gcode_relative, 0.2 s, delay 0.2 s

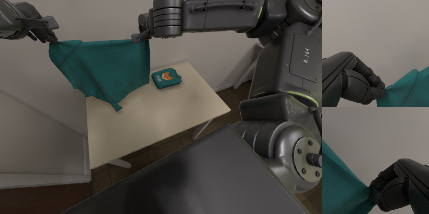R 547 -174 389, 47 -2 -88, 88 -4 47, 0, tips 11 39 102, 18 46 106, 3 49 106, -11 40 102, -24 42 92. L 558 102 442, 47 -2 -88, -88 4 -47, 0, tips 12 -32 105, 18 -42 105, 5 -41 106, -11 -38 102, -24 -40 92. Base. Camera 116 -31 599, 48 -24 -84, -44 -90 0

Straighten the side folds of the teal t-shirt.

T1 G91 G1 X1.1 Y0.0 Z-0.5
T2 G91 G1 X1.1 Y0.0 Z-0.5
M100 (base) -23.3 0.0 0.0
